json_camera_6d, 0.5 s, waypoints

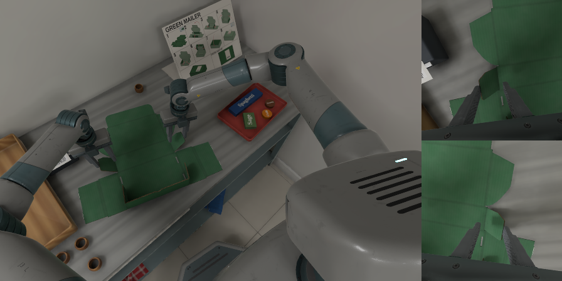R -138 -17 1046, -16 54 82, 90 -27 35, 53. L -402 77 967, 0 49 87, 91 -36 21, 54. Base. Camera 961, 7 -52 -85
{"right": {"position": [-0.138, -0.017, 1.046], "rotation": [-0.414, -0.794, 0.444, 0.897, -0.271, 0.350], "gripper": 0.053}, "left": {"position": [-0.402, 0.077, 0.967], "rotation": [-0.419, -0.790, 0.448, 0.908, -0.364, 0.208], "gripper": 0.054}, "base": [0.000, 0.000, 0.000]}

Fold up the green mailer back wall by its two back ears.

{"right": {"position": [-0.197, 0.003, 1.026], "rotation": [-0.415, -0.793, 0.446, 0.782, -0.061, 0.620], "gripper": 0.061}, "left": {"position": [-0.341, 0.055, 0.983], "rotation": [-0.412, -0.791, 0.453, 0.851, -0.512, -0.120], "gripper": 0.050}, "base": [0.000, 0.000, 0.000]}
